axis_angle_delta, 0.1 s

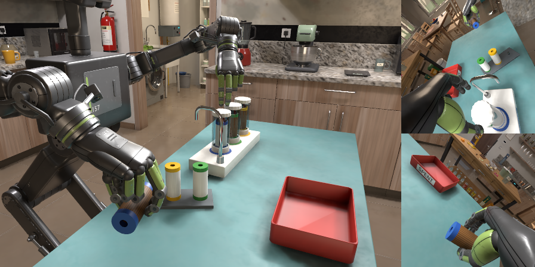R 519 -422 154, 10 3 -99, 97 23 11, 30, tips 15 22 124, 24 67 125, 6 67 125, -10 43 56, -22 41 51. L 484 73 217, -1 0 -100, -43 90 0, 74, tips 15 -2 124, 24 -91 126, 6 -91 125, -10 -40 63, -22 -39 58. Base. Camera 776 -760 432, -38 86 -35, 92 40 1

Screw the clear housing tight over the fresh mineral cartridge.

right position: 2.4 -3.8 -2.5; rotation: 0.04 -0.58 -0.81 3.1; gripper: 1.5; thumb: 0.1 1.5 -0.4; index: -0.2 -0.7 -0.2; middle: 0.0 -0.7 -0.3; ring: 0.0 0.0 0.0; little: 0.0 0.0 0.0
left position: 0.7 -1.3 1.4; rotation: -0.02 0.00 -1.00 11.6; gripper: 7.4; thumb: 0.0 -0.1 0.0; middle: 0.0 -0.1 0.0; ring: 0.0 0.0 0.1; little: 0.0 0.0 0.0
base: 0.0 0.0 0.0
